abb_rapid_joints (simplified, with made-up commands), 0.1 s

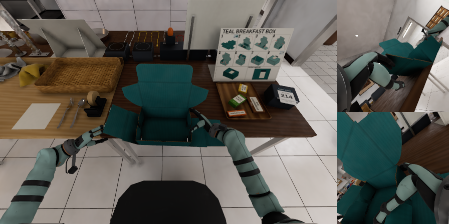R joints 3 18 -10 107 93 -49 44, 435 -83 857, 0 100 -9, 98 -1 -18, 81, tips 12 -31 88, 18 110 89, 3 111 90. L joints -12 35 8 103 149 -67 -78, 367 273 842, 47 -66 -58, -34 48 -81, 48, tips 13 -9 105, 18 -70 105, 3 -70 105. Torso joints 236. Base. Head 0 47. Camera 138 1 1350, 57 0 -82, 0 -100 0
T_ROB_R: MoveAbsJ [3.4,17.8,-10.0,107.3,93.1,-48.9,44.3], v10, fine, tool0;
T_ROB_R: g_MoveTo 80.6;
T_ROB_R: Set_thumb [12.3,-31.4,88.4];
T_ROB_R: Set_index [17.8,109.5,89.4];
T_ROB_R: Set_middle [3.3,110.5,90.5];
T_ROB_L: MoveAbsJ [-12.4,34.5,7.7,103.3,148.8,-67.2,-77.7], v10, fine, tool0;
T_ROB_L: g_MoveTo 48.0;
T_ROB_L: Set_thumb [12.9,-9.2,104.6];
T_ROB_L: Set_index [17.5,-69.6,105.2];
T_ROB_L: Set_middle [3.1,-70.0,105.3];
Set_torso [235.7];
Set_base [0.0,0.0,0.0];
Set_head [0.0,47.4];

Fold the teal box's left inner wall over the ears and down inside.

T_ROB_R: MoveAbsJ [3.3,17.6,-10.0,107.1,93.4,-48.9,43.8], v10, fine, tool0;
T_ROB_R: Set_thumb [9.5,-31.7,88.0];
T_ROB_R: Set_index [17.7,109.4,90.4];
T_ROB_R: Set_middle [3.3,111.0,90.8];
T_ROB_L: MoveAbsJ [-8.2,38.5,3.6,106.0,145.5,-65.6,-72.1], v200, fine, tool0;
T_ROB_L: g_MoveTo 48.9;
T_ROB_L: Set_thumb [13.1,-8.5,104.6];
T_ROB_L: Set_index [17.5,-69.3,105.1];
T_ROB_L: Set_middle [3.0,-69.5,105.2];
